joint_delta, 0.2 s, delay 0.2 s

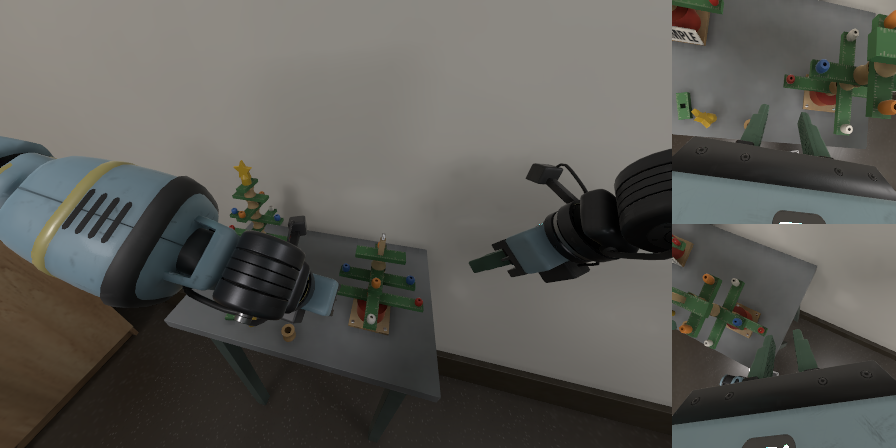R joints 149 69 -107 132 -94 68 43, 463 -255 1014, 46 20 -87, 39 -92 0, 26. L joints 143 24 -113 128 -112 64 92, 453 36 940, 48 -17 -86, -34 -94 0, 42. Torso joints 383. Base. Head 0 38. Camera 208 -2 1298, 79 0 -62, 0 -100 0

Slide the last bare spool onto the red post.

R496500497500496497501500 L436588409552350458493499 T502
